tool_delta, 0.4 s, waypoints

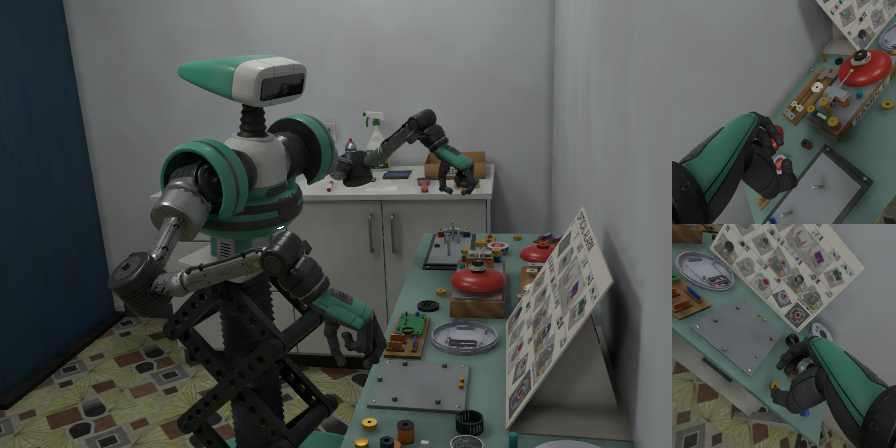R -5 537 1049, 0 100 0, 100 0 -9, 28, tips 15 25 124, 23 68 125, 6 68 125, -10 41 66, -21 39 59. L 294 456 1787, 0 100 1, -84 0 55, 12, tips 18 -28 106, 18 -66 108, 6 -43 74, -10 -40 66, -22 -39 59. Base. Camera 648, -2 28 96, 100 7 0

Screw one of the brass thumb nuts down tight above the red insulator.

R461522549500500485503t500499500i500502500m500501500r500500500l500500500 L501499500501501501501i500500499m500500500r500500500l500500499
